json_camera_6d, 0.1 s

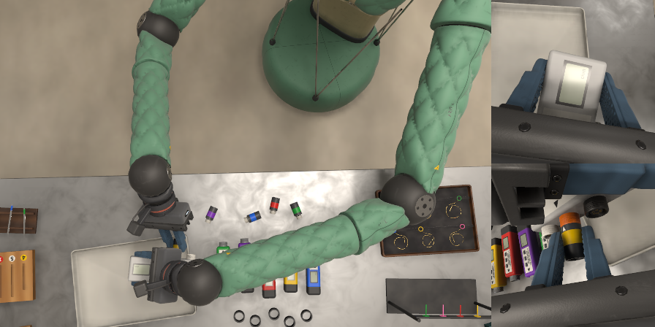R -164 195 965, 17 81 56, -95 -2 32, 21. L -245 243 936, -74 5 67, 7 -99 15, 55. Camera 1918, 0 -12 -99
{"right": {"position": [-0.164, 0.195, 0.965], "rotation": [-0.274, 0.581, -0.767, -0.947, -0.022, 0.321], "gripper": 0.021}, "left": {"position": [-0.245, 0.243, 0.936], "rotation": [-0.666, -0.155, -0.730, 0.069, -0.987, 0.146], "gripper": 0.055}}

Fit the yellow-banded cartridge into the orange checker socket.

{"right": {"position": [-0.165, 0.193, 0.964], "rotation": [-0.273, 0.579, -0.768, -0.948, -0.023, 0.319], "gripper": 0.000}, "left": {"position": [-0.244, 0.245, 0.936], "rotation": [-0.666, -0.169, -0.727, 0.080, -0.985, 0.156], "gripper": 0.036}}
